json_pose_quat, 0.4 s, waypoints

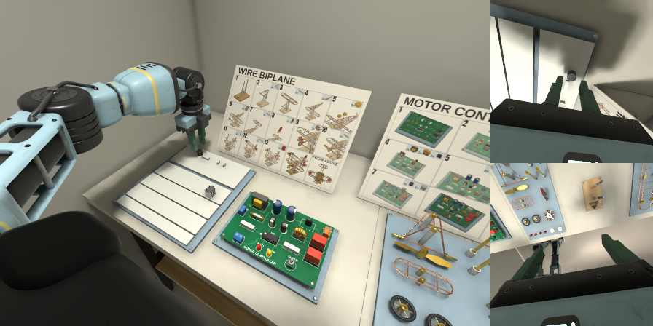R 413 -384 324, 0 0 -100, 0 -100 0, 110. L 606 490 49, 0 -1 -100, 100 1 0, 32. Base. Head 31 41. Camera 173 44 491, 64 39 -66, 52 -85 0
{"right": {"position": [0.413, -0.384, 0.324], "rotation": [0.000, -1.000, 0.000, -0.001], "gripper": 0.110}, "left": {"position": [0.606, 0.490, 0.049], "rotation": [0.003, 0.702, 0.712, -0.001], "gripper": 0.032}, "base": [0.000, 0.000, 0.000], "head": [0.548, 0.720]}

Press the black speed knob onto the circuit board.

{"left": {"position": [0.607, 0.492, 0.042], "rotation": [0.002, 0.703, 0.712, 0.001]}}
